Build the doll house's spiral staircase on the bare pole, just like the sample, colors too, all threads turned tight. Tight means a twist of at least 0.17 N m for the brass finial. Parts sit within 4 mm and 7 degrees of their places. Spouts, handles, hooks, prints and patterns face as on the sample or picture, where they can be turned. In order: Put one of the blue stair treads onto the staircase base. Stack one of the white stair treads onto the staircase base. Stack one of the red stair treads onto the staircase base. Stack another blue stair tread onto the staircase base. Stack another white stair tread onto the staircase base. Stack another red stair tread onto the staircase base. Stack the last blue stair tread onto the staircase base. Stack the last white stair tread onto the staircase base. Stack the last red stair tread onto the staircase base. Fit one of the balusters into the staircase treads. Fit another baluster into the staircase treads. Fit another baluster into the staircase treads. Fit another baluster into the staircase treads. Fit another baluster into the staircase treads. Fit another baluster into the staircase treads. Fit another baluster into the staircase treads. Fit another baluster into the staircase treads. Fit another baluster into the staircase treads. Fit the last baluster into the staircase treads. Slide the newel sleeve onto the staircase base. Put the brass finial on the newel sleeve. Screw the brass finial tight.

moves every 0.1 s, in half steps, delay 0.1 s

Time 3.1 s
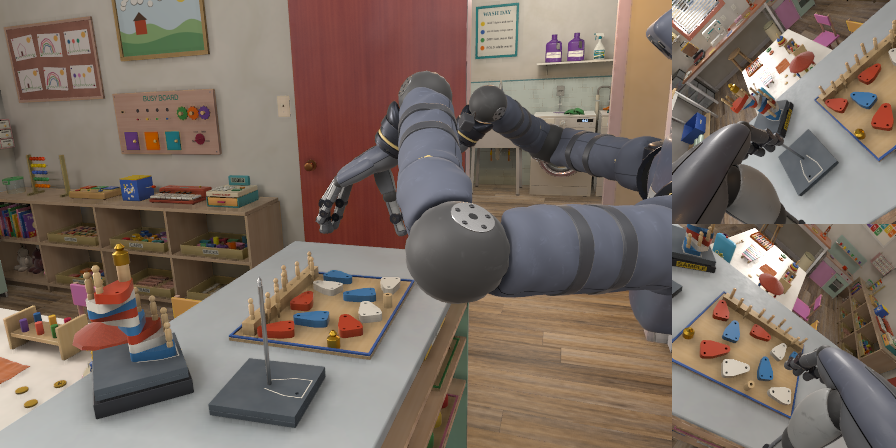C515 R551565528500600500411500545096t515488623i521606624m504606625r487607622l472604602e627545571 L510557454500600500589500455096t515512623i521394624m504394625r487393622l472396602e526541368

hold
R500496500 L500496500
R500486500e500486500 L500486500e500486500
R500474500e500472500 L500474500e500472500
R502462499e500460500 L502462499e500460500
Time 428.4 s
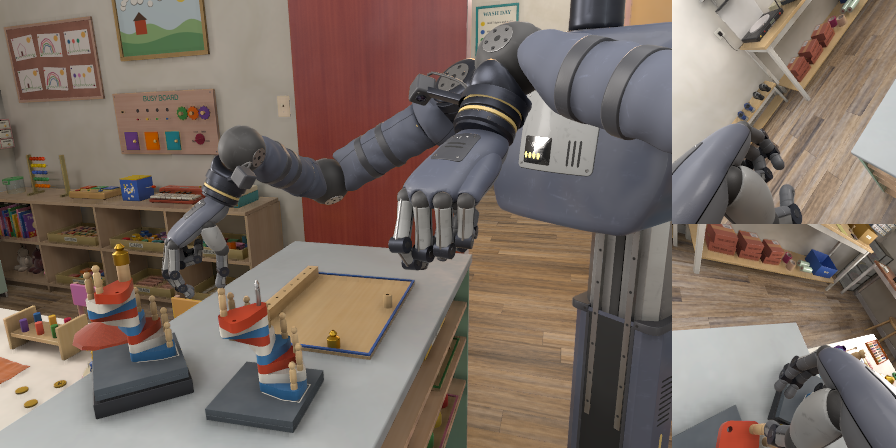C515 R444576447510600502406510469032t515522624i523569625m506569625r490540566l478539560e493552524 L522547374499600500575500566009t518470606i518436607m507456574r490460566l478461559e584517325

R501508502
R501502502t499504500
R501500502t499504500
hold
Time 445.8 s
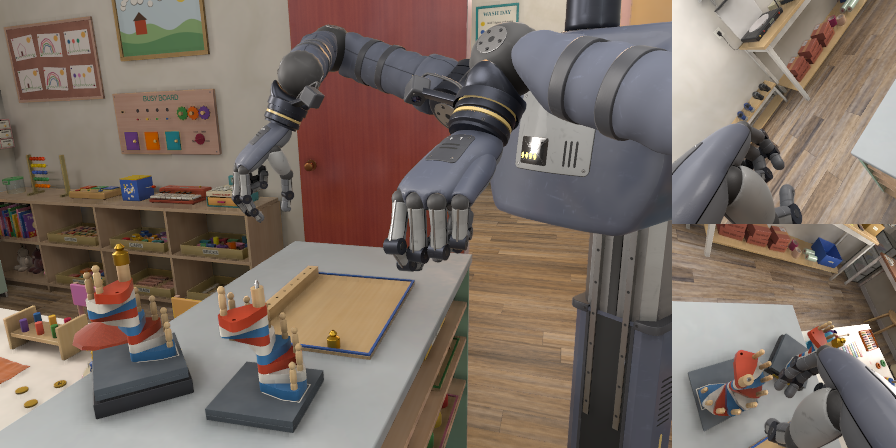C515 R473550467518598512410521462032t515523624i524570626m506570625r490540566l479539559e502490552 L521547374500600500575500566009t518470606i518436607m507456574r490460566l478461559e584517325

R529496542497456488500e534582555
R530496546493454490500
R529496548492454492500
R529496548492454497500
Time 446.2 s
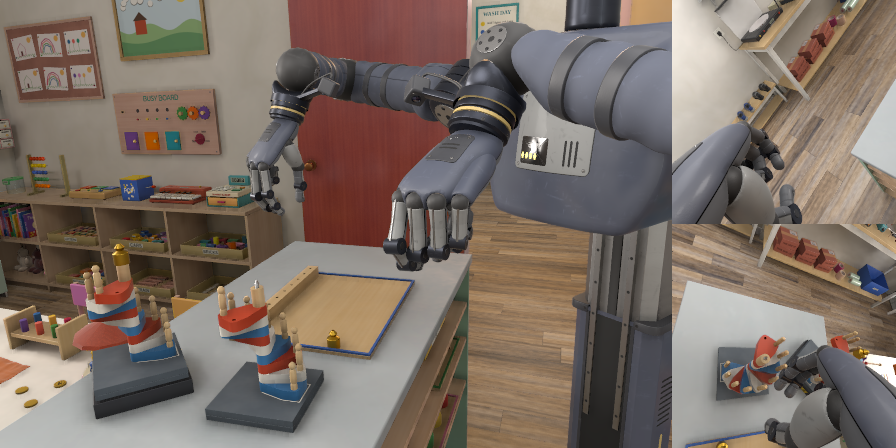C515 R479550475522597515426526438032t515523624i524570626m506570625r490540566l479539559e508503561 L521547374500600500575500566009t518470606i518436607m507456574r490460566l478461559e584517325

R528498547489454500500
R528500545487456501500e556572529
R528500545486458504500e561564526
R525502544488460507500e558560519
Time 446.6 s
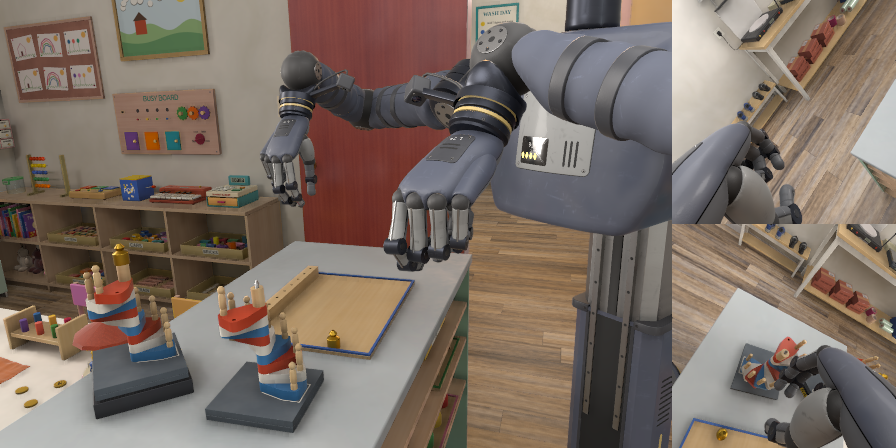C515 R485549486517598513454519414032t515523624i524570626m506570625r490540566l479539559e523524570 L521547374500600500575500566009t518470606i518436607m507456574r490460566l478461559e584517325

R523502540487464510500e555556512
R521502534487468510500e551548509
R520502531489474509500e548542506
R517502525491478510500e540534503
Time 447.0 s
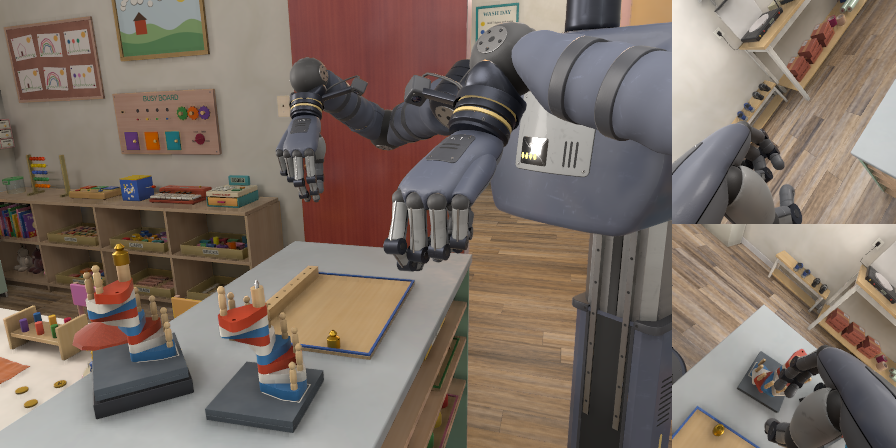C515 R489550494508599506474508404032t515523624i524570626m506570625r490540566l479539559e532533571 L521547374500600500575500566009t518470606i518436607m507456574r490460566l478461559e584517325

R515502520492482508500e534528503
R510502513494488507500e524520501
R506502508495492504500e515512500
hold
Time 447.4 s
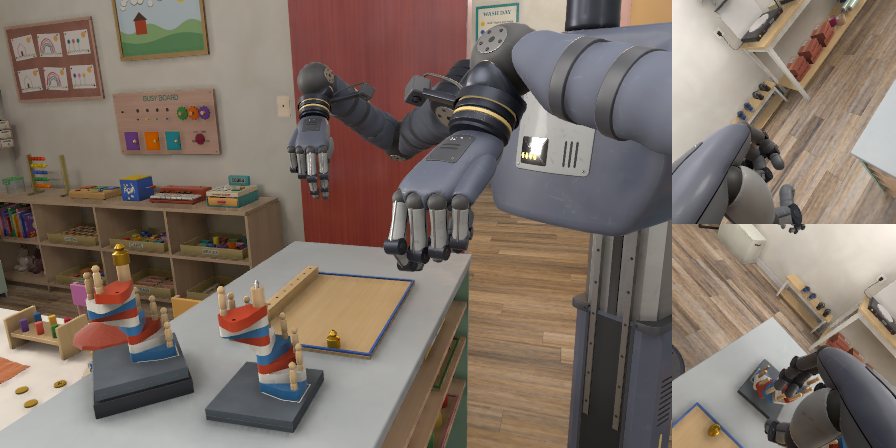C515 R492550498501600501487501401032t515523624i524570626m506570625r490540566l479539559e540539572 L521547374500600500575500566009t518470606i518436607m507456574r490460566l478461559e584517325

R501500502
hold
hold
R482516508500502500500
R461532516500504500500
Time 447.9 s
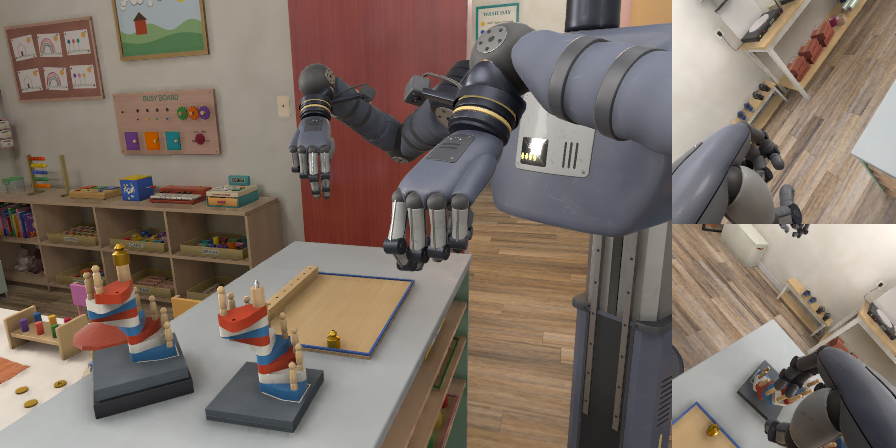C515 R493550499500600500488500401032t515523624i524570626m506570625r490540566l479539559e541540572 L521547374500600500575500566009t518470606i518436607m507456574r490460566l478461559e583517325

R451540523500506500500
R451540523500506500500
R453542522501510502500
R452544520501514502500
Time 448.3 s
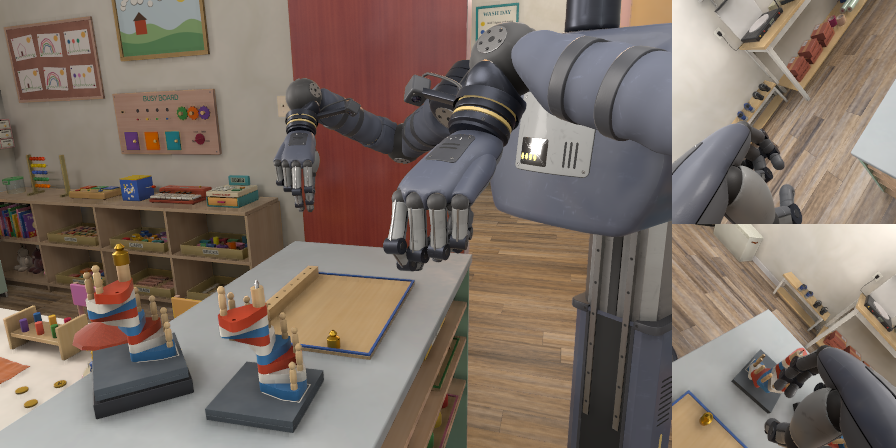C515 R483558503501600500485500401032t515523624i524570626m506570625r490540566l479539559e541540572 L521547374500600500575500566009t518470606i518436607m507456574r490460566l478461559e583517325

R453544522500516500500
R460544519500516500500t500497500i500503500m500503500e500496500
R504544498501514502500
R553544476501512502500i500502500
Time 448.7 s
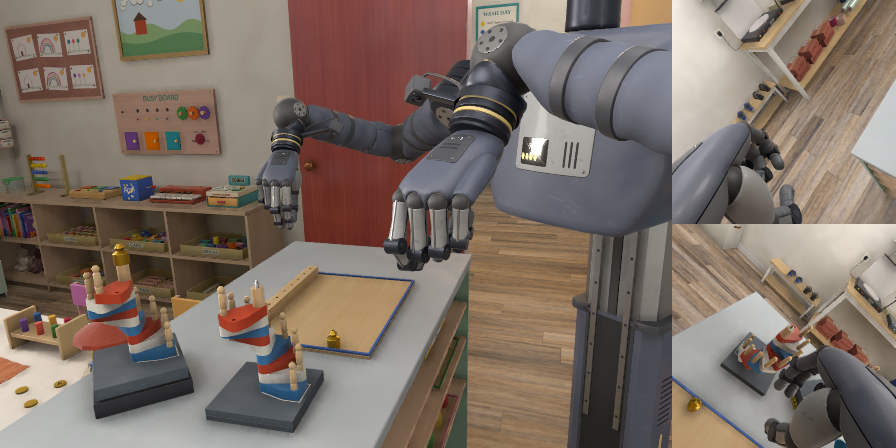C515 R474568507501600500474500403033t515523624i524571626m506570625r490540566l479539559e541540572 L521547374500600500575500566009t518470606i518436607m507456574r490460566l478461559e584517325

R580544464501512502500
R580546464500512500500
R564562471500508500500e567548483
R542580480500504500500e557550476
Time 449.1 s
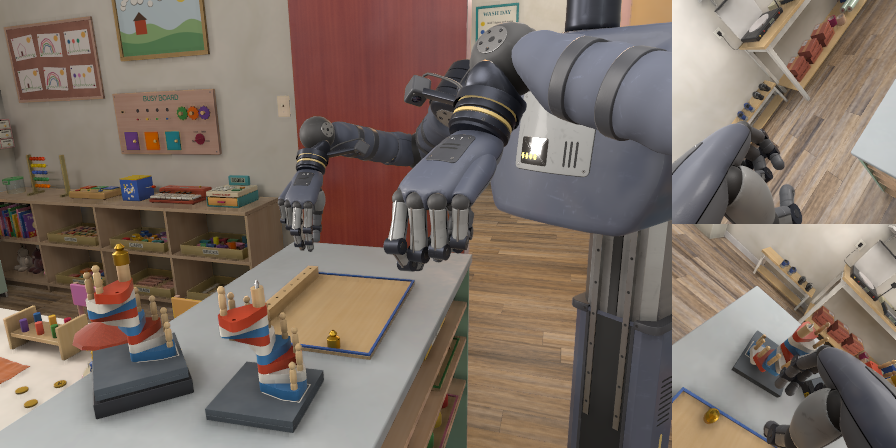C515 R487578501500600500465500406037t515521624i524573626m506573625r490540566l479539559e554546571 L521547374500600500575500566009t518470606i518436607m507456574r490460566l478461559e584517325

R519590490
R506590498
R501590502
R500588500
